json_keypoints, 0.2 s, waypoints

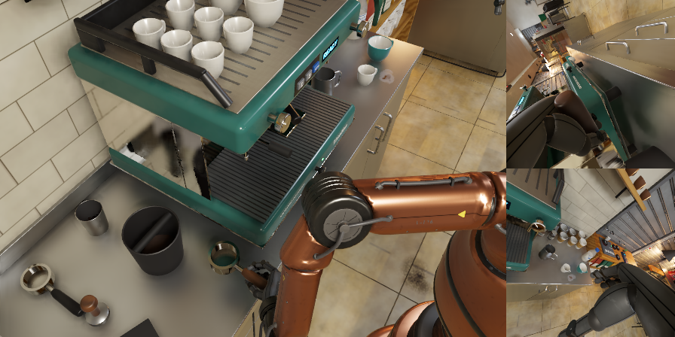R 475 36 559, 0 0 -100, 100 0 0, 81, tips 13 -10 103, 18 89 104, 3 90 105, -11 90 102. L 164 616 121, 67 59 -44, -66 75 -1, 8, tips 15 -28 104, 18 -44 104, 3 -54 105, -11 -48 101. Camera -257 685 1020, 63 -12 -77, -21 -98 -2
{"right": {"points": [474.8, 35.8, 679.3, 424.5, 35.7, 559.3, 525.1, 35.7, 559.3], "thumb": [12.5, -10.3, 103.3], "index": [17.8, 89.0, 104.3], "middle": [3.3, 89.6, 105.3], "ring": [-10.6, 89.9, 102.2]}, "left": {"points": [82.9, 545.4, 174.8, 154.3, 626.9, 121.4, 173.0, 605.8, 121.6], "thumb": [15.2, -28.5, 103.6], "index": [17.6, -44.4, 104.1], "middle": [3.5, -54.0, 104.9], "ring": [-10.7, -48.2, 101.5]}}

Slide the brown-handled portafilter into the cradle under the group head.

{"right": {"points": [474.9, 35.0, 679.2, 424.7, 35.0, 559.2, 525.3, 35.1, 559.2]}, "left": {"points": [86.9, 525.0, 220.9, 163.6, 601.1, 167.8, 176.5, 585.6, 168.0], "thumb": [11.2, -51.4, 93.6], "index": [16.8, -36.0, 100.6], "middle": [4.2, -44.5, 101.3], "ring": [-9.8, -43.9, 99.5]}}
